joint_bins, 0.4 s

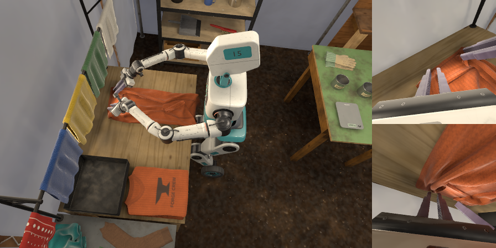R joints 75 20 -74 58 64 -47 11, 754 -81 849, 62 33 -71, -47 88 0, 20. L joints 80 15 -85 54 -112 42 18, 760 52 846, 64 -31 -70, -45 -89 -1, 20. Torso joints 282. Base. Camera 264 866 2304, -1 -46 -89, -99 -9 6

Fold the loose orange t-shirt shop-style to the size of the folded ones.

127 140 138 139 159 123 80 59 128 144 139 144 162 133 74 57 128 128 128 128
